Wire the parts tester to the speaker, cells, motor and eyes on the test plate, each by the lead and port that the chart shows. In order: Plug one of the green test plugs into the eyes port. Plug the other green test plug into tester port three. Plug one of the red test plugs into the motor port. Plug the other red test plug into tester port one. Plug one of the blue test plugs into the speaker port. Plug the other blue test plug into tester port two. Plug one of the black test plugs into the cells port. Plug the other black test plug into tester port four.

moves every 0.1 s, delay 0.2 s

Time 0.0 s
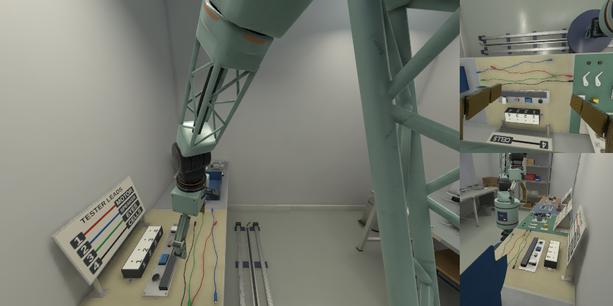C520 R459621362490598515481513403176e517456281 E500521

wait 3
Re498496503
R500501500e496494506
Re495492507
Re494492508
Re494490509
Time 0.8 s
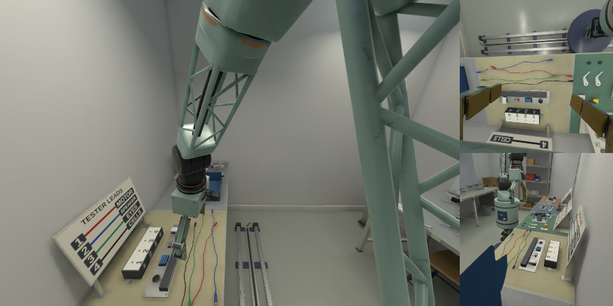C520 R459624362489598515482513403176e516456282 E500521

Re493489510
Re492488511
Re491487512
Re490486513
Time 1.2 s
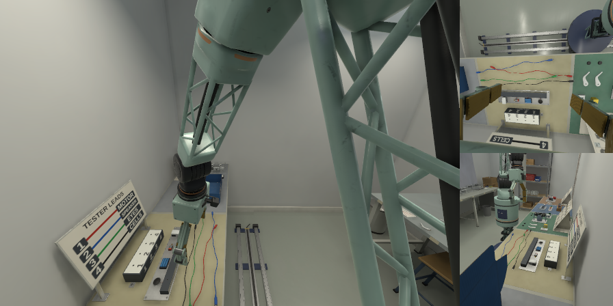C520 R459631362490598515482513403176e513458287 E500521

Re490486514
Re490486514
Re489487515
Re489487515
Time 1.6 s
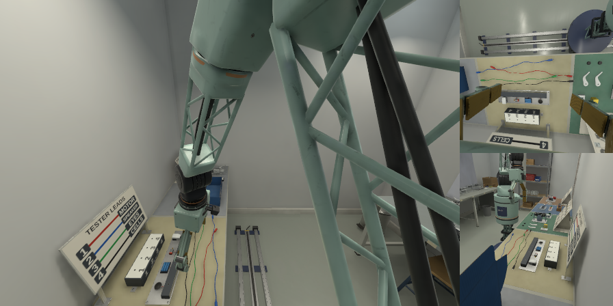C520 R459640362490598515482512403176e508461293 E500521

Re489487515
Re489488515
Re489488515
Re489489515
